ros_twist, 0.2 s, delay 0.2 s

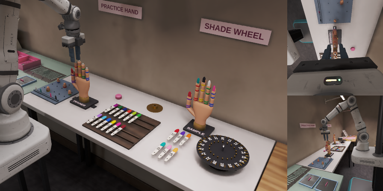R 504 108 1044, 0 0 -100, 100 5 0, 27. Base. Camera -358 -896 1558, 72 49 -49, 58 -82 4

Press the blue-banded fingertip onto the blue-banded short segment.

twist: {linear: {x: 0.058, y: 0.224, z: -0.104}, angular: {x: 0.00, y: -0.01, z: 0.95}}
gripper: {position: 0.027}
cmd_vel: {linear: {x: 0.000, y: 0.000}, angular: {z: 0.00}}
